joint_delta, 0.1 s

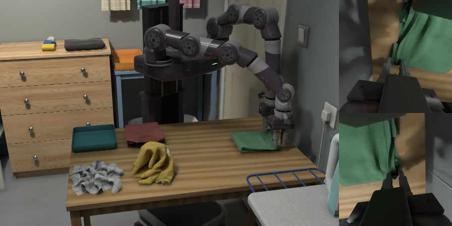R joints -27 97 -14 46 -1 51 -120, 552 60 38, -1 -1 -100, 54 84 -1, 21. L joints -7 59 19 93 0 10 -26, 437 143 39, -1 0 -100, -53 -85 1, 25. Torso joints 819. Base. Camera 1400 -1242 792, -71 59 -38, 64 77 -1

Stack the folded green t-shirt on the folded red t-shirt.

R497498499497501505503500 L505496499501496504499500 B500500500
